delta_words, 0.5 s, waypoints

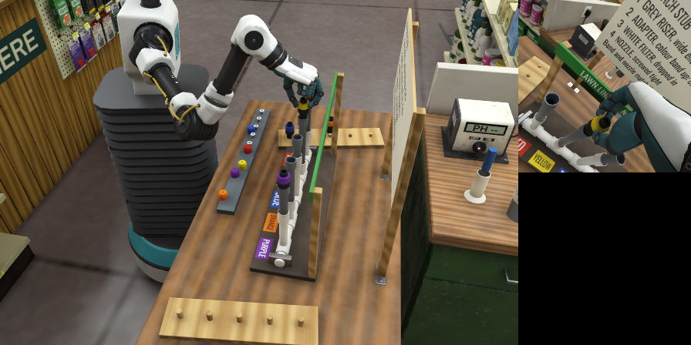R 94 618 986, 9 100 -2, 99 -10 -6, 21, tips 15 27 124, 24 62 125, 6 62 125, -10 43 56, -22 42 51. Base. Camera 906, -2 65 76, 100 3 0

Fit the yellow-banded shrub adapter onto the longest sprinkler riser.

R down 14 tipaway 0 close 15t501516496i498491497m500493497r500499501l501500500 B500500500
